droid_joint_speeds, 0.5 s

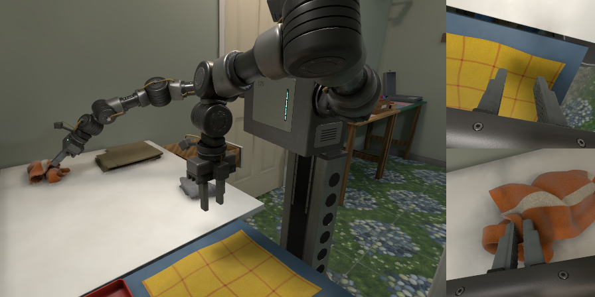R joints 88 29 -124 36 -24 3 -70, 843 -472 848, 72 -11 -68, 2 -98 18, 9. L joints 114 28 -115 120 -68 12 -79, 456 198 911, 0 0 -100, -98 -20 0, 36. Torso joints 657. Base. Camera 686 685 1235, -45 -83 -33, -88 47 0

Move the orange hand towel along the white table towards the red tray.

[0.14, 0.23, 0.04, 0.69, -0.07, -0.44, 0.09, 0.96, 0.00, 0.00, 0.00, 0.01, 0.00, 0.00, 0.00, 0.68, 0.000, 0.000, 0.000, 0.000]
